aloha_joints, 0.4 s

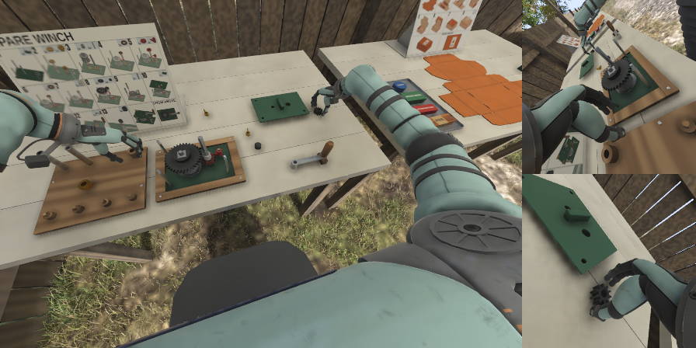R joints 46 58 -27 65 87 -64 10, 624 -430 22, 0 0 -100, 98 19 0, 49, tips 13 9 105, 20 70 106, 5 69 105. L joints 46 60 -26 98 122 -91 -14, 498 237 96, 0 0 -100, -26 96 0, 34, tips 13 -16 105, 20 -63 106, 5 -63 105. Torso joints 241. Base. Camera 129 -21 499, 47 -17 -87, -28 -96 4
[0.803, 1.053, -0.463, 1.705, 2.121, -1.581, -0.240, 0.43, 0.013, -0.016, 0.105, 0.020, -0.063, 0.106, 0.005, -0.063, 0.105, 0.809, 1.013, -0.471, 1.134, 1.516, -1.121, 0.175, 0.60, 0.013, 0.009, 0.105, 0.020, 0.070, 0.106, 0.005, 0.069, 0.105, 0.241, 0.000, 0.000, 0.000]

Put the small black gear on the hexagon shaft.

[0.803, 1.053, -0.462, 1.705, 2.121, -1.581, -0.240, 0.42, 0.013, -0.016, 0.105, 0.020, -0.062, 0.106, 0.005, -0.063, 0.105, 0.809, 1.009, -0.472, 1.131, 1.511, -1.117, 0.173, 0.48, 0.013, 0.011, 0.104, 0.020, 0.067, 0.105, 0.005, 0.068, 0.105, 0.241, 0.000, 0.000, -0.001]
